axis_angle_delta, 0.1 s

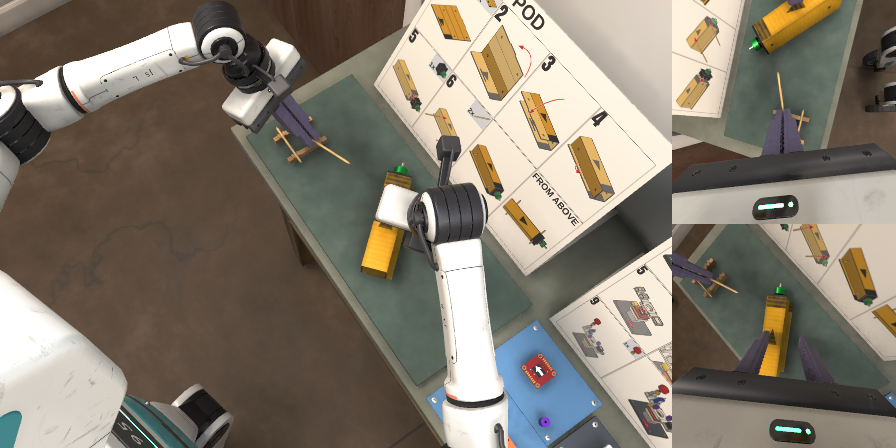R 565 -4 68, 16 28 -95, 41 -89 -19, 54. L 583 213 49, 17 -36 -92, -99 -9 -14, 2. Base. Camera 277 -145 940, 23 24 -94, 65 -76 -3

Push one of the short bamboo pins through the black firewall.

right position: 0.7 -1.0 -0.8; rotation: 0.91 0.41 0.01 4.6
left position: -1.4 -2.5 -0.1; rotation: -0.03 0.01 1.00 8.7; gripper: 0.0
base: 0.0 0.0 0.0
